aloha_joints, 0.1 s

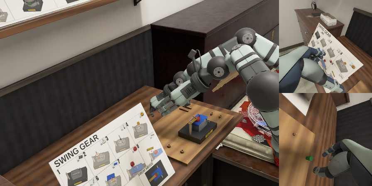R joints 125 -4 34 77 21 -7 -50, 637 -2 108, 25 -25 -93, 69 72 -1, 21, tips 13 14 105, 13 60 105, 5 37 62, -8 34 55. L joints 170 40 55 127 81 -10 77, 454 236 342, 65 -37 -66, -30 -93 23, 81, tips 13 10 103, 18 -89 104, 3 -89 105, -11 -90 102. Torso joints 647. Base. Camera 17 1098 882, 48 -74 -47, -86 -51 -7
[2.965, 0.694, 0.961, 2.224, 1.406, -0.181, 1.340, 1.00, 0.013, 0.010, 0.103, 0.018, -0.089, 0.104, 0.003, -0.089, 0.105, -0.011, -0.090, 0.102, 2.187, -0.069, 0.593, 1.347, 0.360, -0.120, -0.879, 0.26, 0.013, 0.014, 0.105, 0.013, 0.060, 0.105, 0.005, 0.037, 0.062, -0.008, 0.034, 0.055, 0.647, 0.000, 0.000, 0.000]

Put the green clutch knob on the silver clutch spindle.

[2.966, 0.694, 0.962, 2.225, 1.407, -0.182, 1.341, 1.00, 0.013, 0.010, 0.103, 0.018, -0.089, 0.104, 0.003, -0.089, 0.105, -0.011, -0.090, 0.102, 2.094, -0.073, 0.526, 1.254, 0.205, -0.104, -1.068, 0.17, 0.013, 0.021, 0.104, 0.013, 0.054, 0.104, 0.005, 0.036, 0.062, -0.008, 0.034, 0.054, 0.647, 0.000, 0.000, 0.000]
